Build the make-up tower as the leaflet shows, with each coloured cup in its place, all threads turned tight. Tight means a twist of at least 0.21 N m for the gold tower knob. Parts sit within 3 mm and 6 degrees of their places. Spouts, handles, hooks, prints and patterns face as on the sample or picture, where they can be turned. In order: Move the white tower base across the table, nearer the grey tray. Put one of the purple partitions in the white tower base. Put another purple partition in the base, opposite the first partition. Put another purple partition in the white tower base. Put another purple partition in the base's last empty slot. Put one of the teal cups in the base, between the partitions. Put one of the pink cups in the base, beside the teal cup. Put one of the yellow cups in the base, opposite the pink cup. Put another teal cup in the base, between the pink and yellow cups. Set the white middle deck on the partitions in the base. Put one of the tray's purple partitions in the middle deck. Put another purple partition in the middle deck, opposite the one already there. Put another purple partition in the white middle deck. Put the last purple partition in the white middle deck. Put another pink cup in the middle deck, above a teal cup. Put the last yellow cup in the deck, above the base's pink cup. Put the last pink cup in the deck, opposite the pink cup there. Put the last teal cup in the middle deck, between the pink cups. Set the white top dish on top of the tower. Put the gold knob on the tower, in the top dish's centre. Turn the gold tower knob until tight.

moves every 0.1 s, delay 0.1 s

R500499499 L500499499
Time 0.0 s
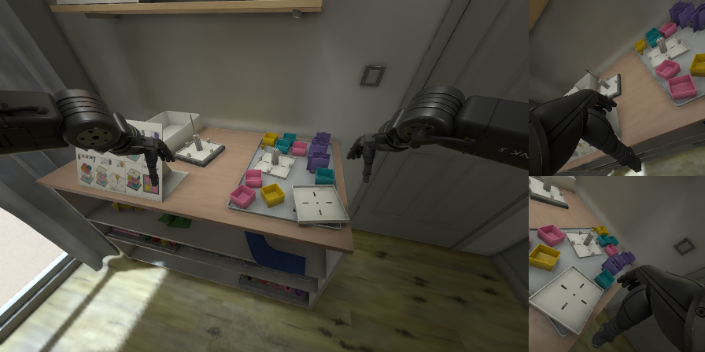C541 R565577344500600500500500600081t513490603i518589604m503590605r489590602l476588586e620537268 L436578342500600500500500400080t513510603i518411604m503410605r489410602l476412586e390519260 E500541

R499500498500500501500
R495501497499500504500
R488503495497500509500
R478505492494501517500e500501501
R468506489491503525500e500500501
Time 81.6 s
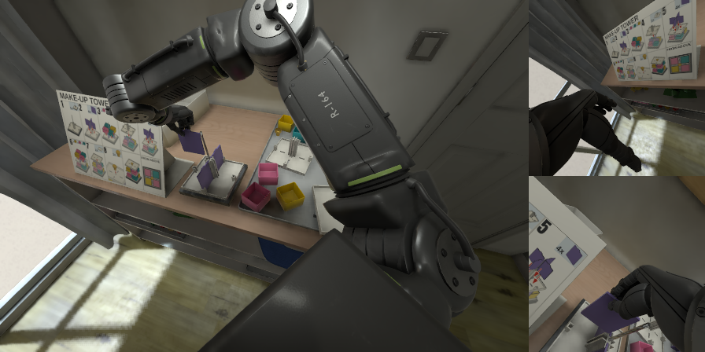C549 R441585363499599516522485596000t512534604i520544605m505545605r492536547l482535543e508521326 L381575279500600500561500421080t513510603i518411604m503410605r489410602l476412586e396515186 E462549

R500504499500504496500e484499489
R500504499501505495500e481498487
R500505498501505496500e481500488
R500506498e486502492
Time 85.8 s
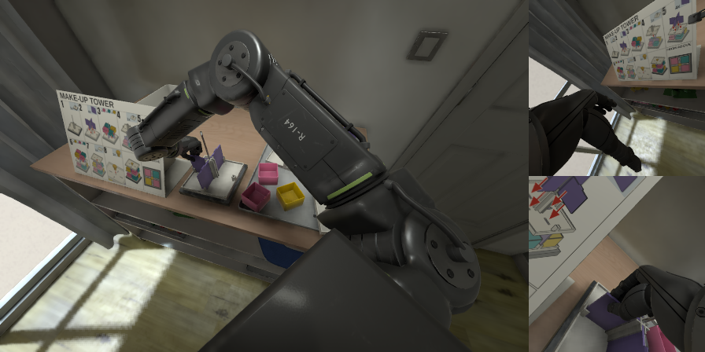C549 R442610363506599515529483594002t512531604i520545606m505546605r492536547l482535543e497532324 L381575279500600500561500421080t513510603i518411604m503410605r489410602l476412586e396515186 E462549

R502494500t501494500i500509498m500506500r500500501l500500502
R501486499i500506499r500498505l500499502
R502477500t501496500l501498505
R502468501r500499503l500499503e506483496
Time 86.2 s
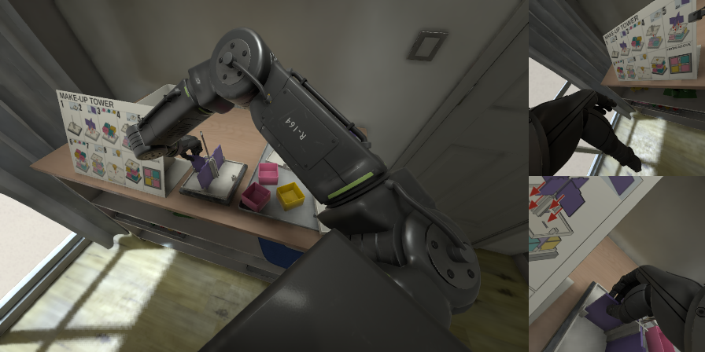C549 R442608363506599515529483594013t512526604i520553605m505552605r492534550l482534544e498530324 L381575279500600500561500421080t513510603i518411604m503410605r489410602l476412586e396515186 E462549

R503458507500498500500r500500502e511479497
R504448516500495500500r500500502l500500501e517476498
R511446527499492500500l500500501e526477504
R521453540499489500500r500500502e535481510
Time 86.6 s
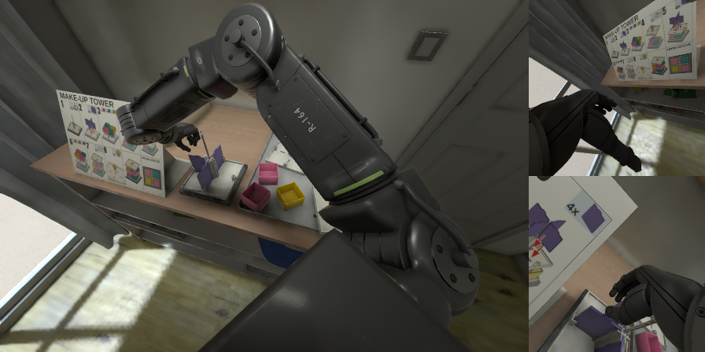C549 R442594366506599515527484595014t513526604i520553605m505553605r492534553l482533547e503523324 L381575279500600500561500421080t513510603i518411604m503410605r489410602l476412586e396515186 E462549

R534467547499489500500l500500501e543487516
R546483549499490500500r500500502l501500502
R556496546499492501500e556504525
R561505542e561513526
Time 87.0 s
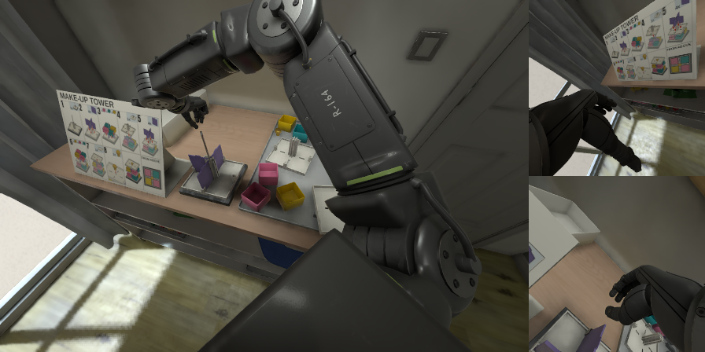C549 R452584380504599514515485598014t513526604i520553605m505553605r492534555l482533549e519520329 L381575279500600500561500421080t513510603i518411604m503410605r489410602l476412586e396516186 E462549

R565510538500497501500e562518524
R566513534e562524521
R567516531501500500500e561526516
R568516529e560530513
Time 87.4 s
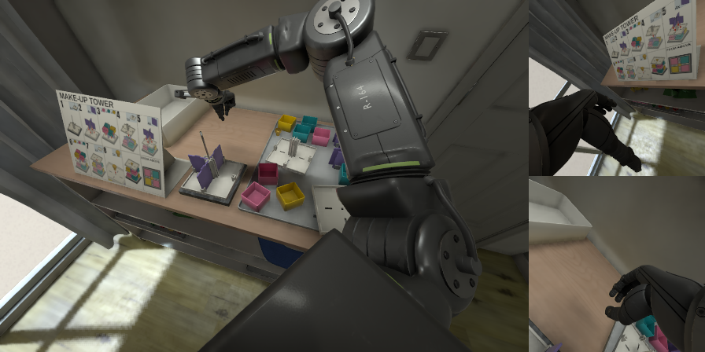C549 R473588393503599514512486598014t513526604i520553605m505553605r492534556l482533550e539526336 L381575279500600500561500421080t513510603i518411604m503410605r489410602l476412586e395516186 E462549

R568516527501502500500e558529507
R569517525e557531503
R569517523501503500500e555534499
R570517522501504500500e552532495
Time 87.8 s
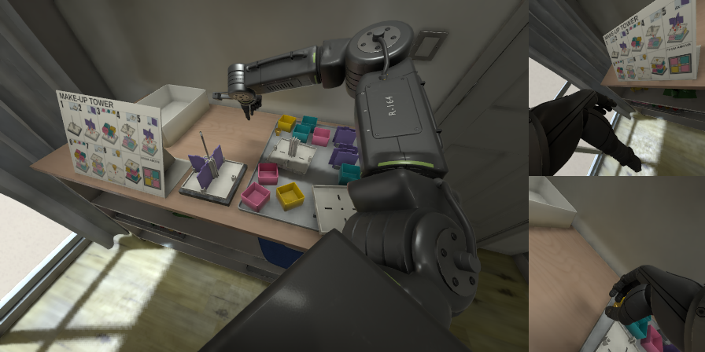C549 R494593402503599515513485598014t513526604i520553605m505553605r492534556l482533550e559536338 L381575279500600500561500421080t513510603i518411604m503410605r489410602l476412586e395516186 E462549

R571516521501504500500e549532492
R571516520501504500500e545530489
R571515519501504500500
R571515517500505500500
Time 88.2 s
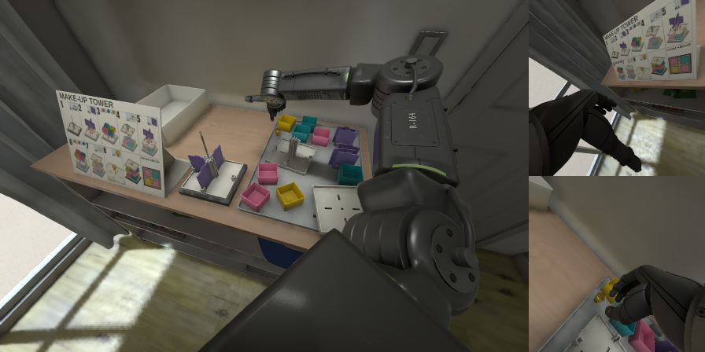C549 R517599409503599515517484597014t513526604i520553605m505553605r492534556l482533550e574546335 L381575279500600500561500421080t513510603i518411604m503410605r489410602l476412586e395516186 E462549

R572514516500505500500
R572513515500506500500
R573512513501506500500
R573511512501506500500
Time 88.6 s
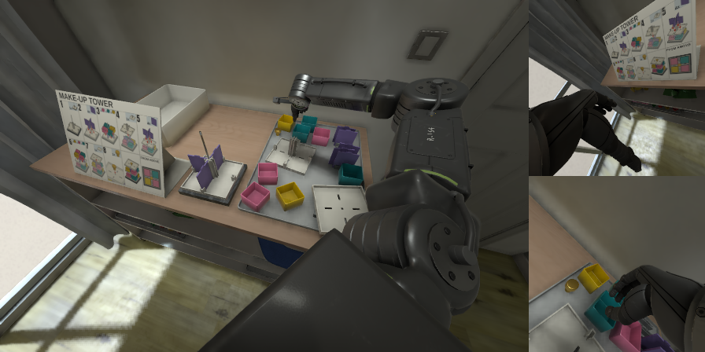C549 R540603415504599515523485596014t513526604i520553605m505553605r492534556l482533550e585552329 L381575279500600500561500421080t513510603i518411604m503410605r489410602l476412586e395515186 E462549

R574510509500506500500
R574508506500506500500
R573505502500506500500
R570503498500506500500
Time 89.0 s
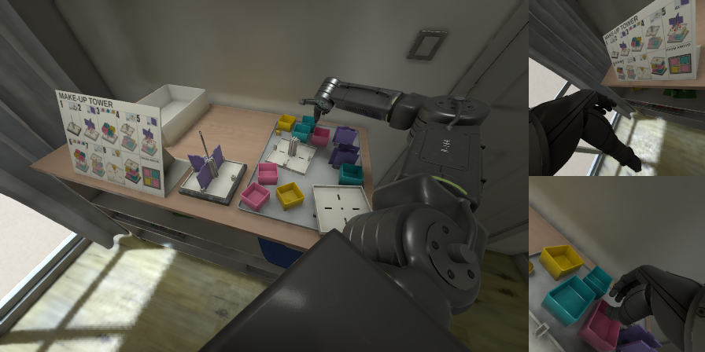C549 R563607418504599514529485595014t513526604i520553605m505553605r492534556l482533550e593556323 L381575279500600500561500421080t513510603i518411604m503410605r489410602l476412586e395515186 E462549

R563502494500506500500
R552500492500505500500
R539500491
R528499492500503499500
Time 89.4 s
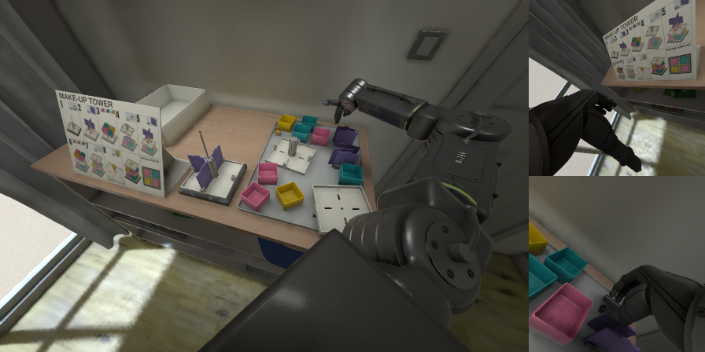C549 R583607417505599514535485593014t513526604i520553605m505553605r492534556l482533550e599560317 L381575279500600500561500421080t513510603i518411604m503410605r489410602l476412586e395515186 E462549

R518499494
R510499496
hold
hold
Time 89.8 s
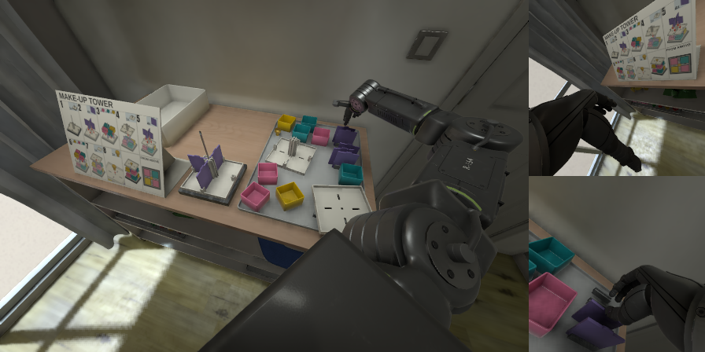C549 R589608415506599514536485592014t513526604i520553605m505553605r492534556l482533550e600560315 L381575279500600500561500421080t513510603i518411604m503410605r489410602l476412586e395515186 E462549

hold
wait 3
R498498498
hold
hold
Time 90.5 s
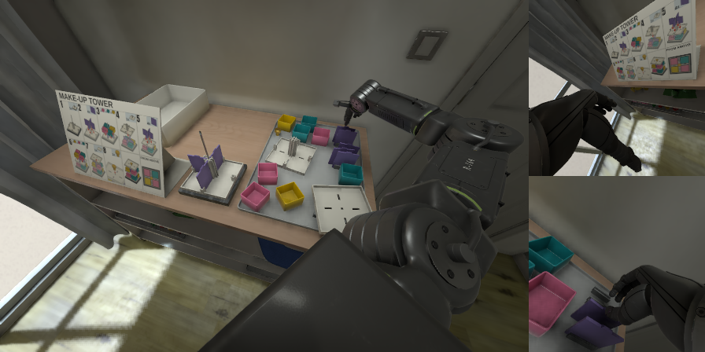C549 R589607415506599514536485592014t513526604i520553605m505553605r492534556l482533550e600560315 L381575279500600500561500421080t513510603i518411604m503410605r489410602l476412586e395515186 E462549

R499498498
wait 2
R501503499498500502500
R501507501495500503500
R502511502493500503500
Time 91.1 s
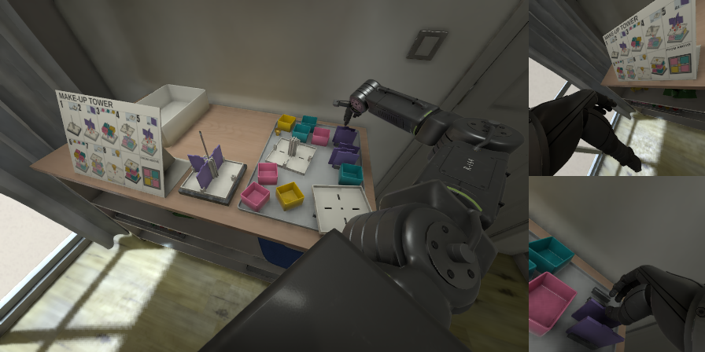C549 R589608415505599513537487592014t513526604i520553605m505553605r492534556l482533550e600560315 L381575279500600500561500421080t513510603i518411604m503410605r489410602l476412586e395515186 E462549

R502512502493500503500
R502510501495500502500
R501508500
R500506499
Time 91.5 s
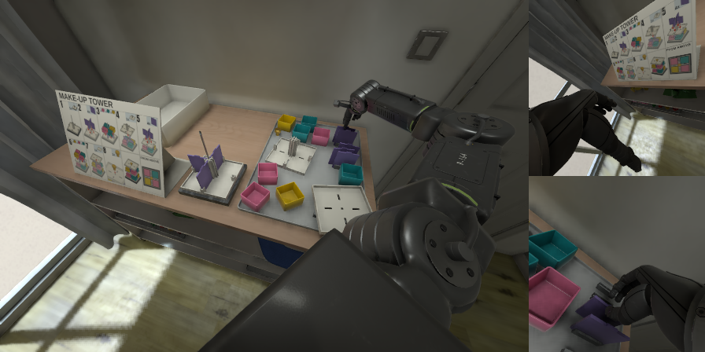C549 R590612415502600505537494593014t513526604i520553605m505553605r492534556l482533550e598559318 L381575279500600500561500421080t513510603i518411604m503410605r489410602l476412586e395515186 E462549

R500506498
R500505499
R500505499
R500504501
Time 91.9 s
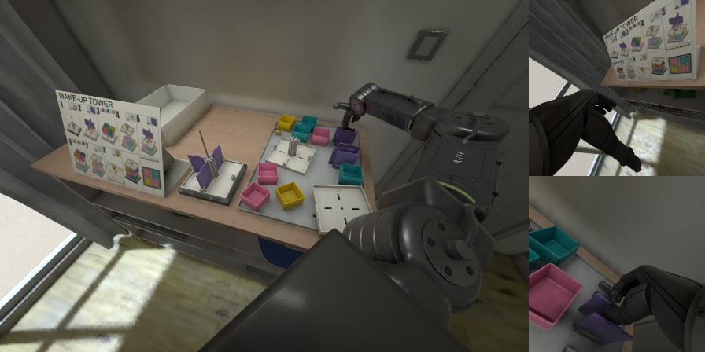C549 R590614416502600505537495593014t513526604i520553605m505553605r492534556l482533550e597559319 L381575279500600500561500421080t513510603i518411604m503410605r489410602l476412586e395515186 E462549

R501504502
hold
hold
hold
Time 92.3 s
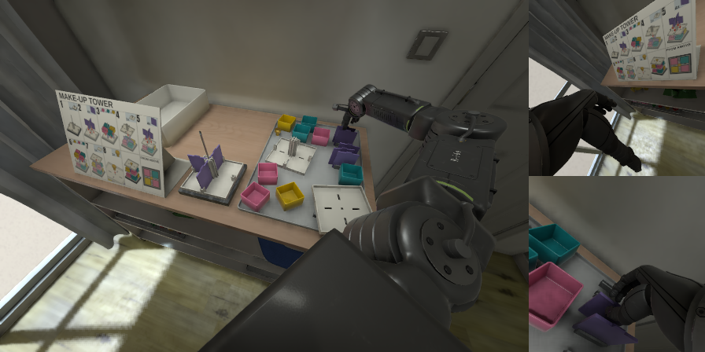C549 R590616416502600505537495593014t513526604i520553605m505553605r492534556l482533550e596559319 L381575279500600500561500421080t513510603i518411604m503410605r489410602l476412586e395515186 E462549

hold
R500500498t500504500i500496500m500495500
hold
Rm500495500
Rt500504500i500496500m500495500
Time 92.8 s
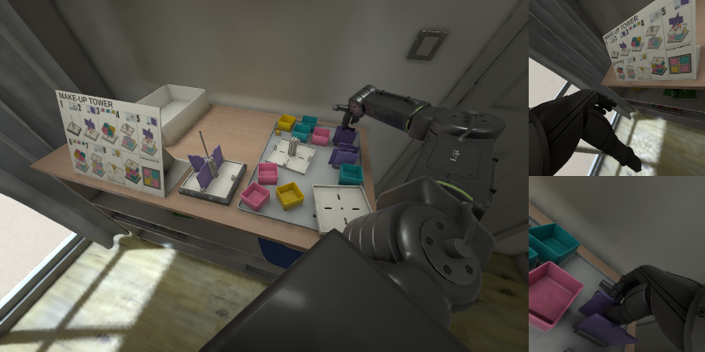C549 R590616416502600505537495593008t513529604i520550605m505549605r492534556l482533550e596559319 L381575279500600500561500421080t513510603i518411604m503410605r489410602l476412586e395515186 E462549

Ri500496500m500495500
R500499499t500504500i500496500m500495500
Rt500499500i500496500m500500499
R500497499t500501500i500499500m500498499
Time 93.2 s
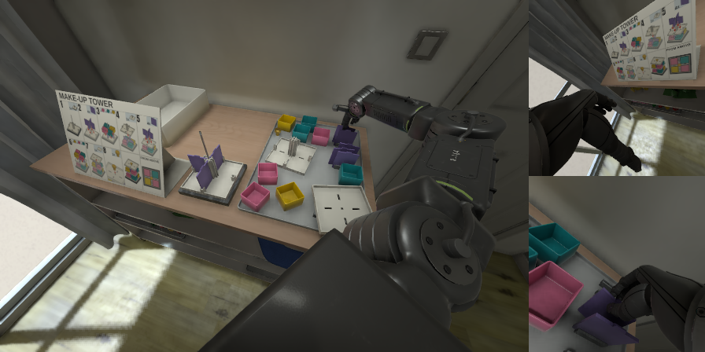C549 R590616416502600505537495593002t513531605i520546605m505544606r492534556l482533550e596559320 L381575279500600500561500421080t513510603i518411604m503410605r489410602l476412586e395515186 E462549

R500489499t502519492i498492496m499491494r500500499l500500499
R500479499t505535480i496485492m498483490r500500497l500500498
R499469498t507543469i495479488m498478485
R498462499500499500500t507541470i495480488l500500498
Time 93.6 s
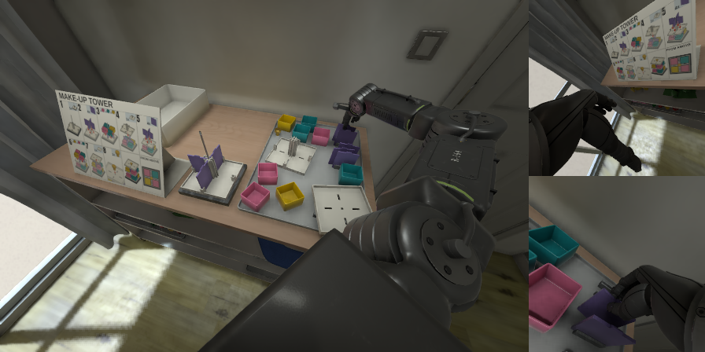C549 R590613416502600505537495593000t513533604i521544604m505544605r492534554l482533548e597559319 L381575279500600500561500421080t513510603i518411604m503410605r489410602l476412586e395515186 E462549

R493455506501497500500m497478484r500500498l500500498
R486451514501495500500r500500498
R471455523502492499500i495479488r500500498l501501498
R456465526503489499500
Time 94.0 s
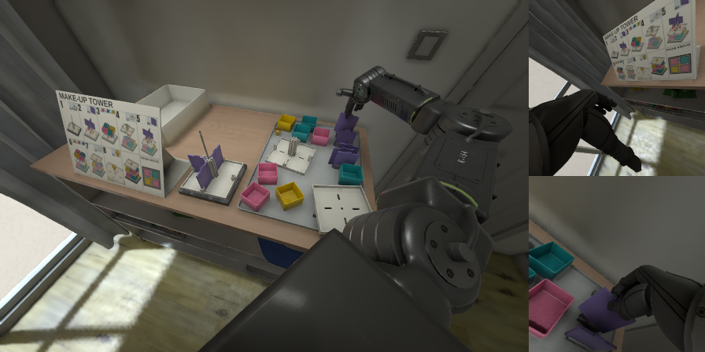C549 R587599419501600506534494594000t514534603i519545605m505543605r492534552l482533546e594556322 L381575279500600500561500421080t513510603i518411604m503410605r489410602l476412586e395515186 E462549

R441478520503486499500t506539471r500500498l500501498
R433488510503486500500e480488515
R428493497503486500500e488491508
R428496487503487501500r499501498l500501498e492493506
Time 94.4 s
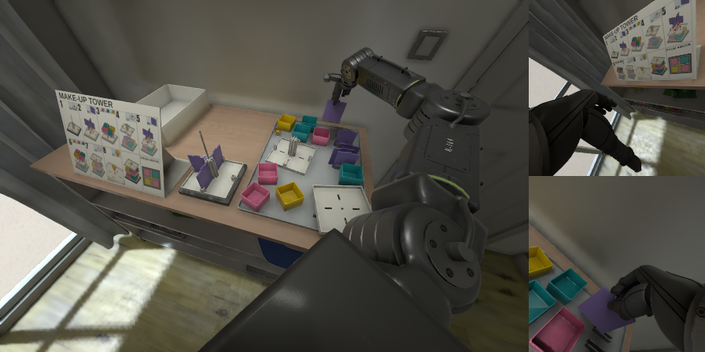C549 R569592426501600509520491598000t514534603i520545605m505543605r492534550l482534544e588552327 L381575279500600500561500421080t513510603i518411604m503410605r489410602l476412586e395515186 E462549

R429498478502488501500
R430498473502489501500
R431498469501490501500
R433497466501490501500r500501499
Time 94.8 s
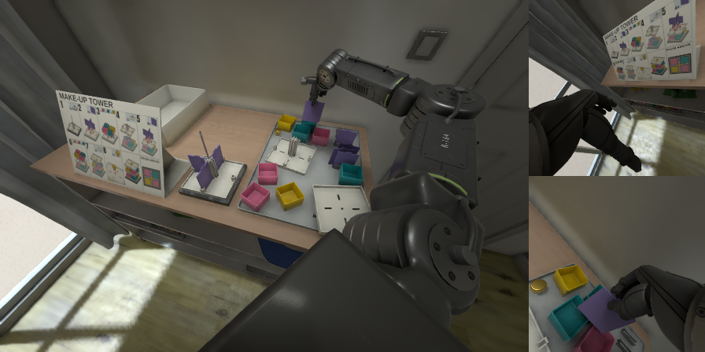C549 R546591420500599512507488599000t514534603i520545605m505543605r491535548l482535543e586551328 L381575279500600500561500421080t513510603i518411604m503410605r489410602l476412586e395515186 E462549

R434496463500491501500
R435495461500492501500e488491507
R436494460500493501500
R437493459500494501500
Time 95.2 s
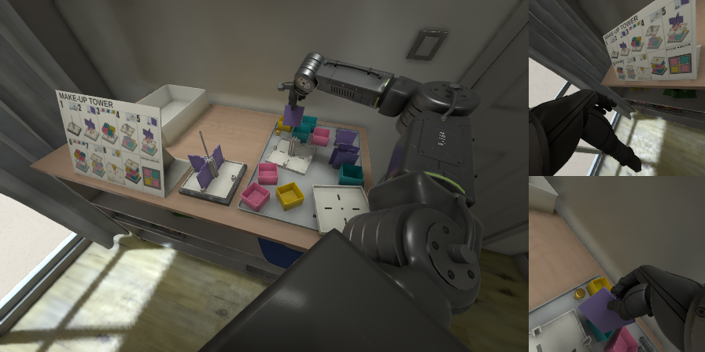C549 R525590409498599512497488599000t514534603i520545605m505543605r492535547l482535542e583549330 L381575279500600500561500421080t513510603i518411604m503410605r489410602l476412586e395515186 E462549

R438492458500495501500
R439491457501497502500
R440491455e470485513
R441491453501501501500t505539472r500501500e463482514
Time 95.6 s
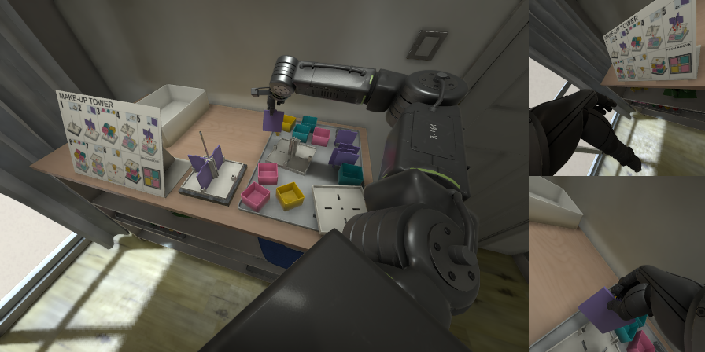C549 R504588396496599513493487599000t514534603i520545605m505543605r492535547l482535542e576545334 L381575279500600500561500421080t513510603i518411604m503410605r489410602l476412586e395515186 E462549

R443492451500505501500e456472512
R445493448500508501500e449463509
R447493446500511501500e440452503
R451494445501513500500e432442494
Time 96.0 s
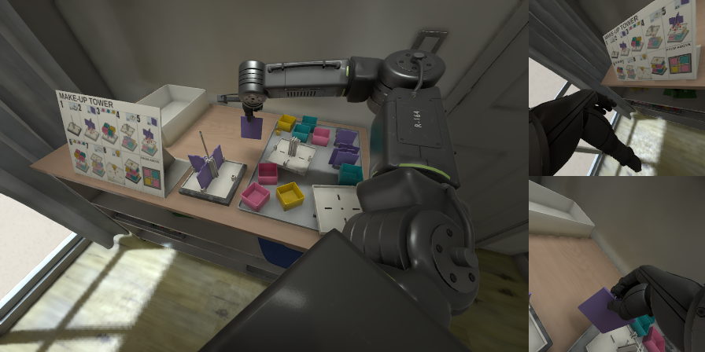C549 R486586380496599514498486599000t514534603i520545605m505543605r492536547l482535542e561535337 L381575279500600500561500421080t513510603i518411604m503410605r489410602l476412586e395515186 E462549

R456495446501514500500e429441485
R463496451501514500500e431446478
R472498459500512500500e442459477
R479498468500510500500e454471480
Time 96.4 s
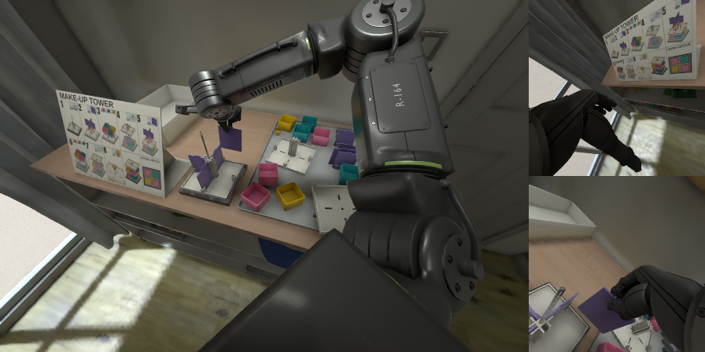C549 R471585364498599515513485598000t514534603i520545605m505543605r492536547l482535542e539517332 L381575279500600500561500421080t513510603i518411604m503410605r489410602l476412586e396515186 E462549

R486499477500507500500e466481484
R490499484500505500500e476487488
Re485493492
R498499495
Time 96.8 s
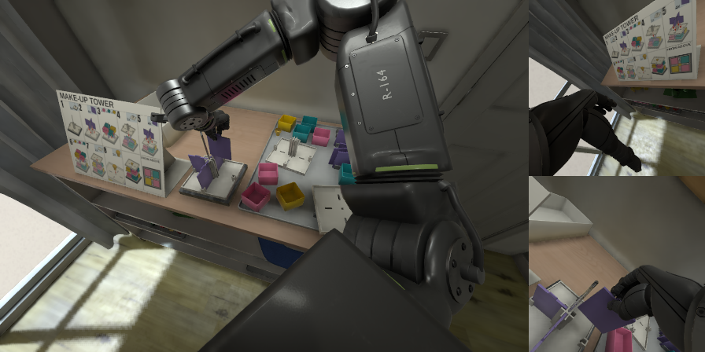C549 R466585356499599516521485597000t514534603i520545605m505543605r492536547l482535542e530512327 L381575279500600500561500421080t513510603i518411604m503410605r489410602l476412586e396515186 E462549

hold
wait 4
R502500500
Rt504539472
R502500501
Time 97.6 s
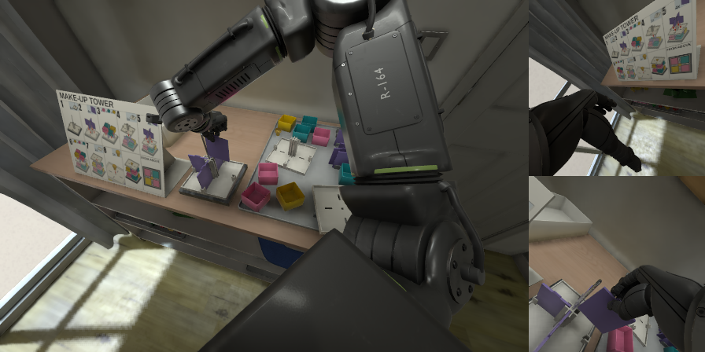C549 R466584356499599516521485597000t514534603i520545605m505543605r492536547l482535542e530511327 L381575279500600500561500421080t513510603i518411604m503410605r489410602l476412586e396515186 E462549

R502500500
hold
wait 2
R501501500500499498500e494498498
R500503500500498496500e490497496
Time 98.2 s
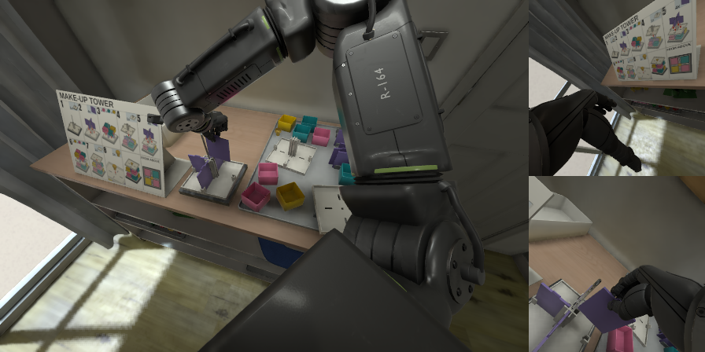C549 R466585356499599516521485597000t513534603i520545605m505543605r492536547l482535542e530511327 L381575279500600500561500421080t513510603i518411604m503410605r489410602l476412586e396515186 E462549

R499504500500496494500e487495494
R499505500500496494500e487495493
R500506500500497495500e488496493
R501507500e490496494
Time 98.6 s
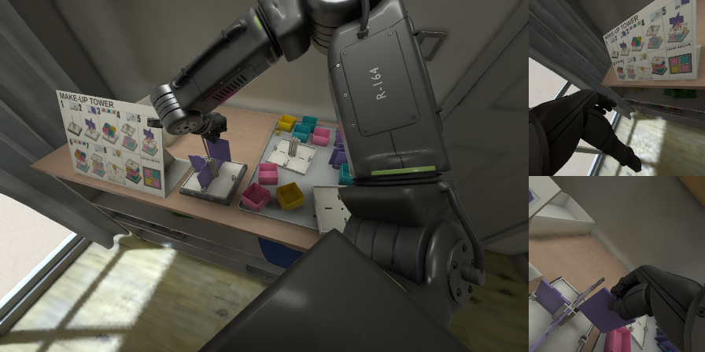C549 R466586356505599516516484597000t513534603i520545605m505543605r492536547l482535542e526510325 L381575279500600500561500421080t513510603i518411604m503410605r489410602l476412586e396515186 E462549

R501507500e491497495
R501507500e491497495
R501507499e493499497
R501507499e494501499
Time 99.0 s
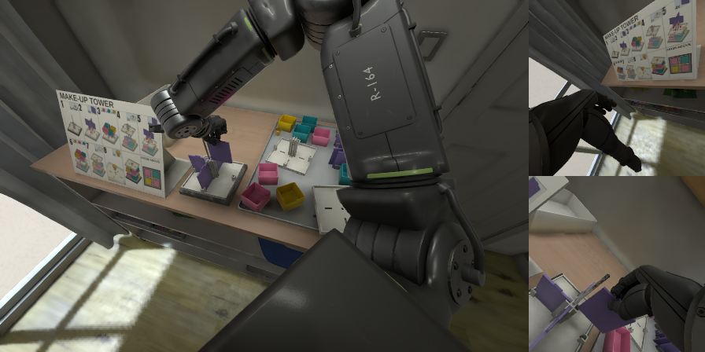C549 R466589356506599516515484597000t513534603i520545605m505543605r492536547l482535542e523509323 L381575279500600500561500421080t513510603i518411604m503410605r489410602l476412586e396515186 E462549

hold
hold
R502501500t504538473i494478487m497478484
hold
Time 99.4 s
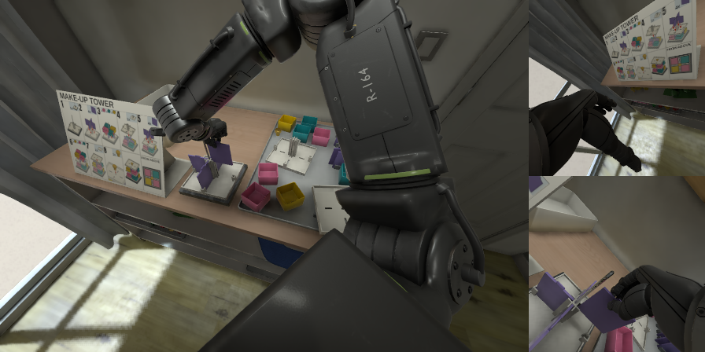C549 R466591356506599516515484597000t513534603i520545605m505543605r492536547l482535542e523509323 L381575279500600500561500421080t513510603i518411604m503410605r489410602l476412586e396515186 E462549

hold
hold
R500507500
R499515500
R498521500
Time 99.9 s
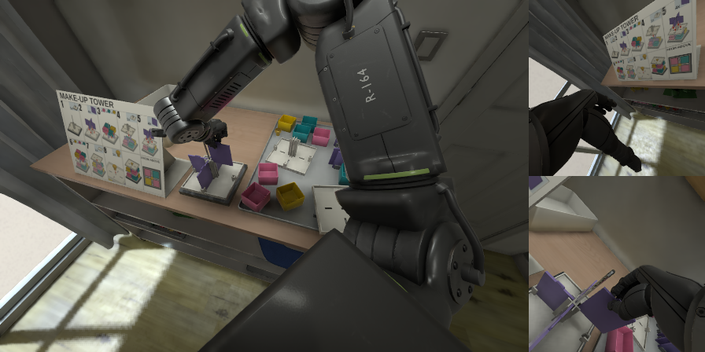C549 R465593356506599516515484597000t513534603i520545605m505543605r492536547l482535542e522510324 L381575279500600500561500421080t513510603i518411604m503410605r489410602l476412586e396515186 E462549

R499523500500499501500
R500523500
R501521500
R501517499
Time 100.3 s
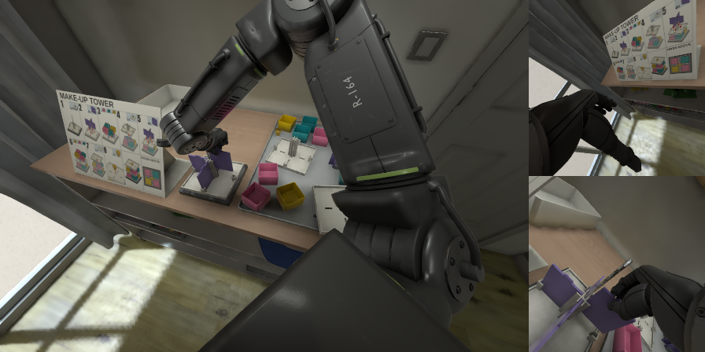C549 R465600356506599516515484598000t513534603i520545605m505543605r492536547l482535542e519514326 L381575279500600500561500421080t513510603i518411604m503410605r489410602l476412586e396515186 E462549

R501512499
R501509499e493504500
R501507500
R501506500
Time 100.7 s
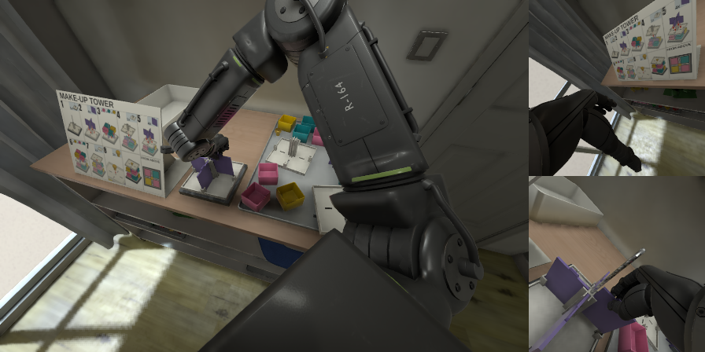C549 R465604356506599516515484598000t513534603i520545605m505543605r492536547l482535542e517516326 L381575279500600500561500421080t513510603i518411604m503410605r489410602l476412586e396515186 E462549

R501506500
R501509499
R502511499
R502513499
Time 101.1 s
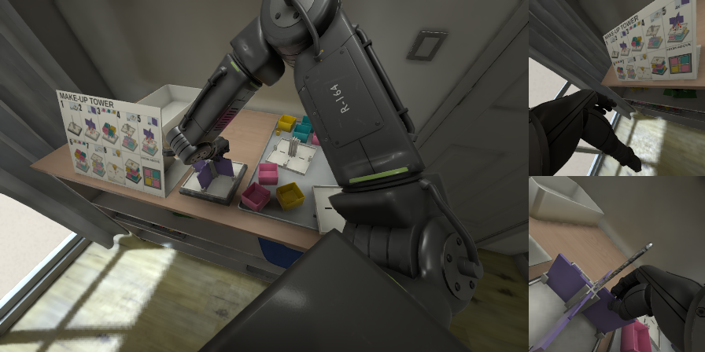C549 R465607356506599516515484598000t513534603i520545605m505543605r492536547l482535542e516517327 L381575279500600500561500421080t513510603i518411604m503410605r489410602l476412586e396515186 E462549

R502512499
R501509500
hold
hold
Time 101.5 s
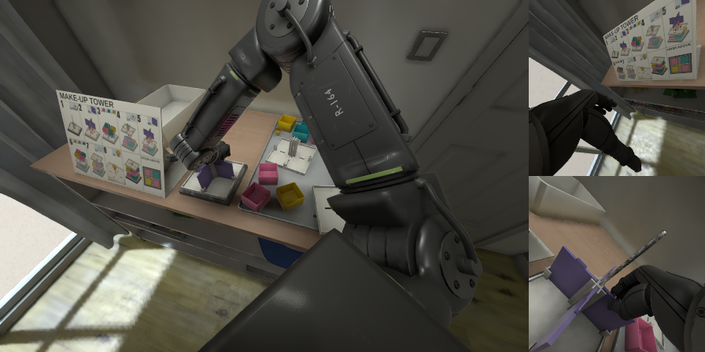C549 R465610356506599516515484598000t513534603i520545605m505543605r492536547l482535542e515519328 L381575279500600500561500421080t513510603i518411604m503410605r489410602l476412586e396515186 E462549

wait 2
R502500499t500522490i497488495m499488493
Rt499500500i500499500m500499500
Rt500499500i500501500m500501500
Rt500499500i500502500m501502500
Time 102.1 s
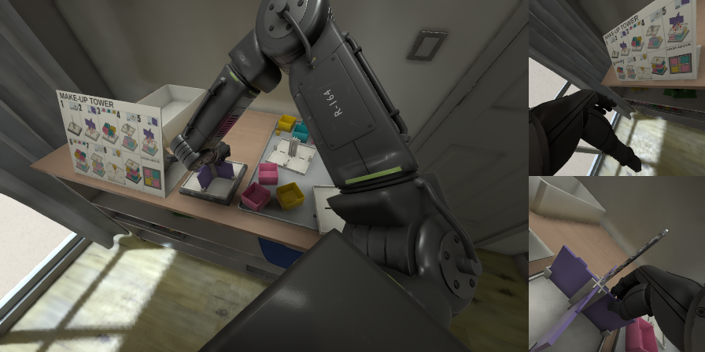C549 R465610356506599516515484598000t513532604i520545605m505544605r492536547l482535542e515519328 L381575279500600500561500421080t513510603i518411604m503410605r489410602l476412586e396515186 E462549

R501499500t500499499i500502499m501502499
R501497500t500498499i500503499m500502499
R501491500t500492500i500509500m500510500r500498502l500499503
R501483499t500492501r500498503l500499502
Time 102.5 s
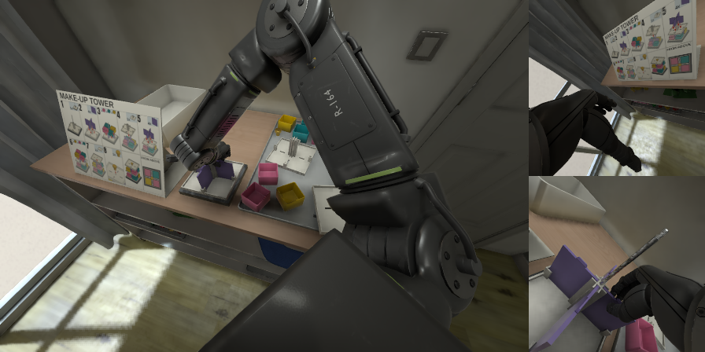C549 R465610356506599516515484598005t513530603i520548604m505546604r492536547l482535542e515519328 L381575279500600500561500421080t513510603i518411604m503410605r489410602l476412586e396515186 E462549

R501474500500499500500i500506501r500498506l501498505
R502466501499498499500l500499502e514482493
R502454505499494499500e522477491
R502445510498490498500r500500502l500500501e530475491
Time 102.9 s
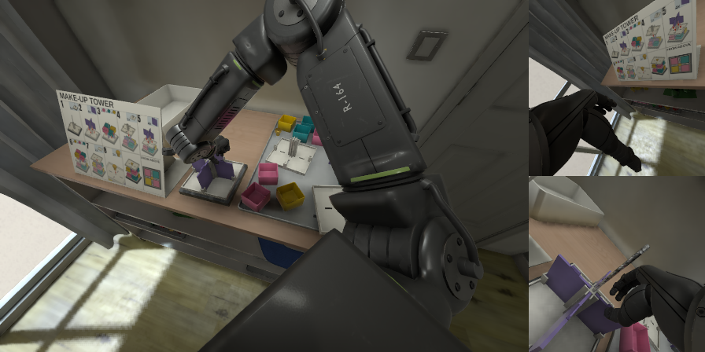C549 R465602357506599515513484598020t513523604i520556605m505555605r492534553l482533547e520513326 L381575279500600500561500421080t513510603i518411604m503410605r489410602l476412586e396515186 E462549

R501440517497485498500r500500502e538480495
R501442523496481498500e544493504
R502451529496478497500t499501500l500500501e544505511
R503462533496477497500r500500501l500500501e541517518
